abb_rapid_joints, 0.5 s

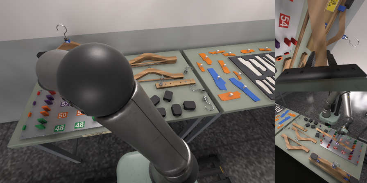R joints -65 26 -17 104 -80 42 -7, 547 372 206, 88 -9 -46, 44 51 74, 35. Torso joints 422. Base. Camera 7 138 627, 61 -10 -79, -16 -99 0
MoveAbsJ [-64.9,25.5,-17.0,103.5,-79.7,42.4,-6.7], vmax, fine, tool0;
g_MoveTo 35.4;
Set_torso [422.0];
Set_base [0.0,0.0,0.0];

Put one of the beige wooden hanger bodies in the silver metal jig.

MoveAbsJ [-73.5,46.1,-21.4,94.4,-103.9,56.0,25.1], vmax, fine, tool0;
g_MoveTo 25.1;
